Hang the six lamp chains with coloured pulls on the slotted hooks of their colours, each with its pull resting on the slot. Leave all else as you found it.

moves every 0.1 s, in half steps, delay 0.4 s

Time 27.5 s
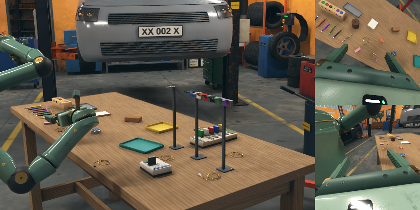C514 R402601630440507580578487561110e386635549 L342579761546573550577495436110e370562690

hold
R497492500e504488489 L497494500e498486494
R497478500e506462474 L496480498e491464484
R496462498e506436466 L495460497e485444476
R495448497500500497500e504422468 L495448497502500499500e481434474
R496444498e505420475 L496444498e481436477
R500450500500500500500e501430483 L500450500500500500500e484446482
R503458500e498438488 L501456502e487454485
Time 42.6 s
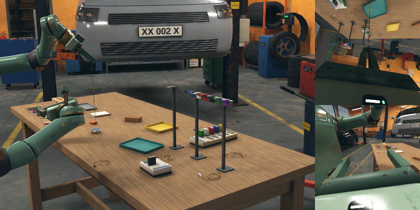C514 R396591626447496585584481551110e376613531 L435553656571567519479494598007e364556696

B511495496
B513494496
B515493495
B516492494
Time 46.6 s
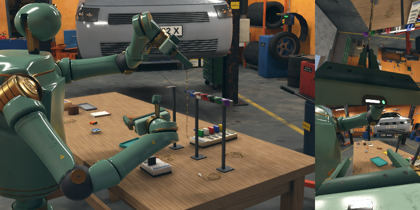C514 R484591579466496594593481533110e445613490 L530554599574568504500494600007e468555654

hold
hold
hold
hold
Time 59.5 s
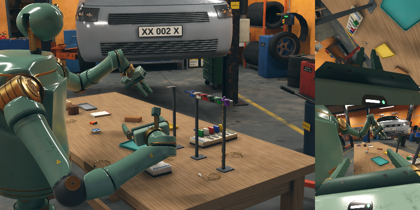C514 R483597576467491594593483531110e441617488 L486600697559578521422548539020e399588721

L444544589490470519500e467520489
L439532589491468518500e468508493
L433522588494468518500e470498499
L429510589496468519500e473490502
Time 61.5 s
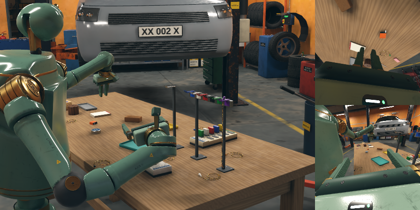C514 R483597576467491594593483531110e441616488 L422614782483593533421507440020e379588720

hold
B500500501
B501497510
B504492526
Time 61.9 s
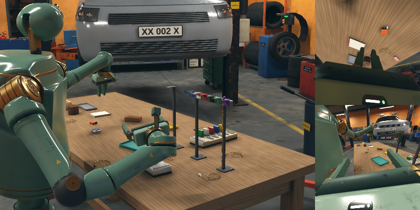C514 R483597576467491594593483531110e441616488 L420615783481592534422507438020e379588720

B507487544
B508483557
B509482563
B509482563
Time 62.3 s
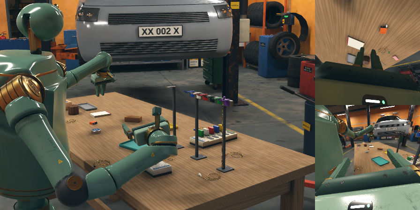C514 R483597579464491593592483535110e445616489 L414615783480592533424506435020e375588718

B508484556
B506487543
B503493524
hold
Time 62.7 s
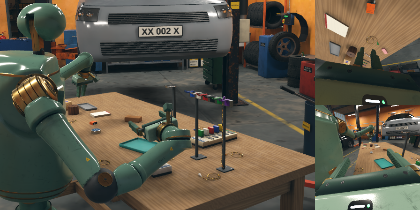C514 R487597589448491585585483550110e464616495 L384615779474592529436506423020e357588709

hold
L498500501
hold
hold
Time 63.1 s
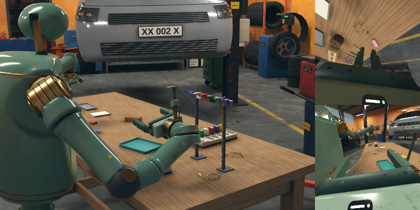C514 R489597595442491581581483557110e473616499 L370615776472592527442507418020e348588703

hold
hold
L498506501
L497516505
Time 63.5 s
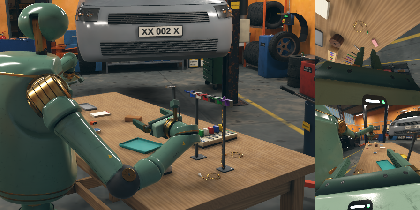C514 R489597595442491581581483557110e473616499 L371615776472592527442506418020e348588703

L492532509500498500500
L490544513500496500500
L489558518500496500500
L488566520500496500500
L487570522498496501500
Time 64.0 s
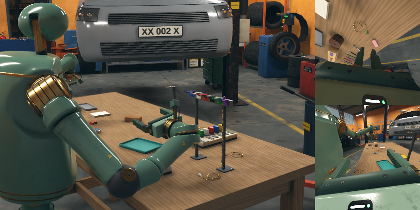C514 R489597595442491581581483556110e473616499 L370617777472592527443506418020e349589703

L487566519498496501500
L489554515498498501500
L492542509
L495526507500500500500
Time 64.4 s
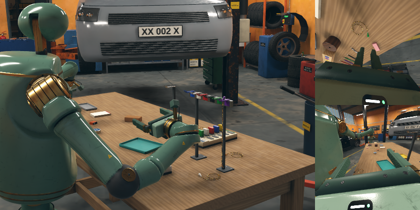C514 R489597595442491581581483556110e473616499 L368630781471592525445505416020e351591704

L497514503
L500506500
hold
hold
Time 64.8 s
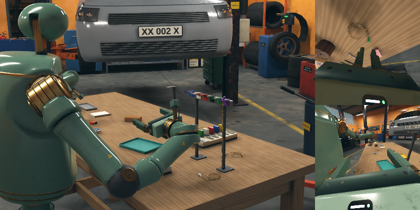C514 R489597595442491581581483556110e473616499 L365640784469592523447503415020e353591704

hold
L498506501
L496516501
L493528504501500502500
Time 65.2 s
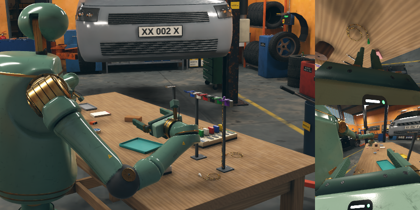C514 R489597595442491581581483556110e473616499 L365642784469592523447504415020e353592704

L493536504
L494534505
L495528507500500500500
L497522505
L500516506
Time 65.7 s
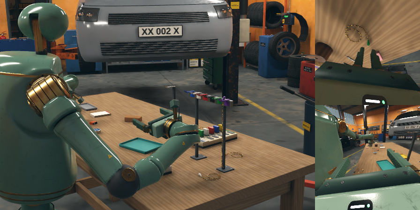C514 R489597595442491581581483556110e473616499 L364646785468592524447503415020e354593704

L500510503
L498510504500500500500
L498512504
hold
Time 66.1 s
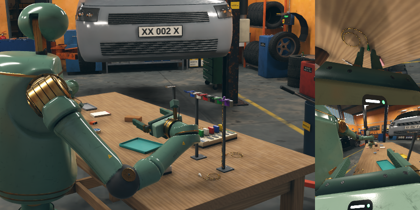C514 R489597595442491581581483556110e473616499 L363652786468592523447503415020e357593705

hold
L500508503
L501506502
L503504500
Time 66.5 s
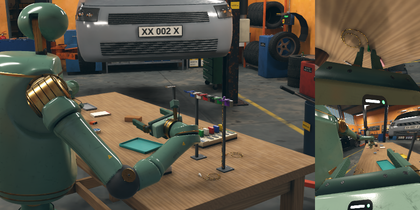C514 R489598594442491581581483556110e473616499 L363652786468592523447502415021e358593705

L503502500502500499479
L504500502
hold
L500500500
hold
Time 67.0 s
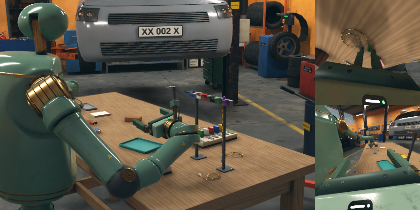C514 R488597595442491581581483557110e473616499 L363652786468592523447502415021e357593705

hold
hold
L500494500
L502486499499502498500
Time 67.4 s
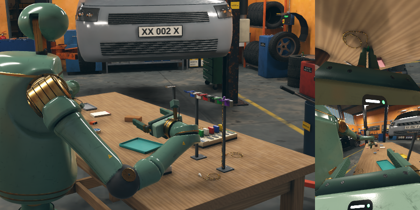C514 R489597595442491581581483556110e473616499 L364652786468592523447503415007e357593705

L505472496499504496500
L509460495499508493500
L512448492498512491500
L516436491498514488500
L521424490498518486500
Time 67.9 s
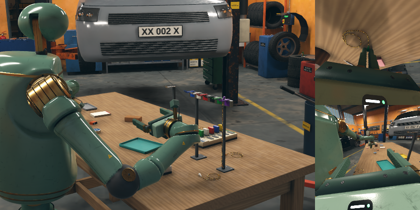C514 R489597595442491581581483556110e473616499 L364650786469592523446503416007e356593705

L525412486497522481500
L530402485498524479500
L535396483499528477500
L537394482500530479500
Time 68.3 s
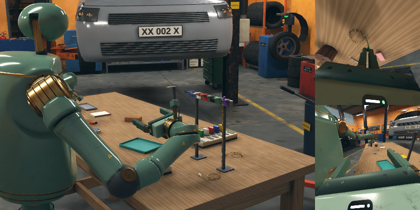C514 R489597595442491581581483556110e473616499 L368638784478594525439507421007e351592703

L537392482502532477500
L541396481503532476500
L547404476503530476500
L555414469505530478500
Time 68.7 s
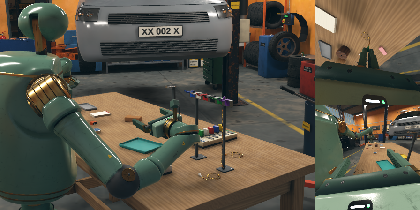C514 R489597595442491581581483556110e473616499 L374618781498596527427517434007e349590703

L558422464506530476500
L566434457506530476500
L574446451505530478500
L583460443506530479500
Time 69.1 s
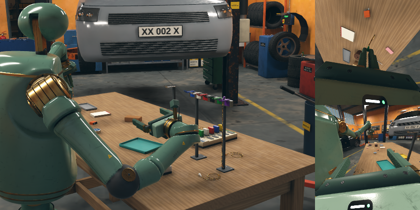C514 R489597595442491581581483556110e473616499 L383597776519594528418531452007e349585705

L589470438508530478500
L595480433508530478500
L597486429508528478500
L598488427509528479500
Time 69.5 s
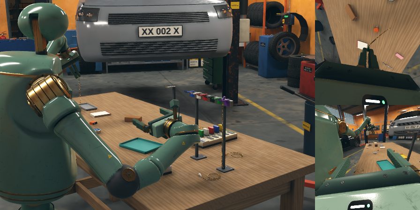C514 R488597595442491581581483556110e473616499 L397585767539588526416546472007e349585705

L600486426510528478500
L598486427512528477500e527532498
L598488427512526477500
L598488427512524477500
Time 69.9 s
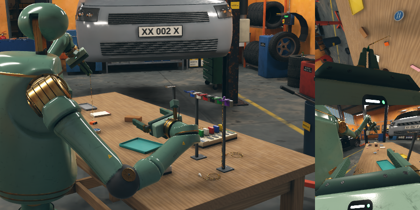C514 R489597595442491581581483556110e473616499 L416581754556580523419558492007e351589704

L594486426515524477500
L589486422516524481500
L584488416515522484500e532512504
L578490413517520489500
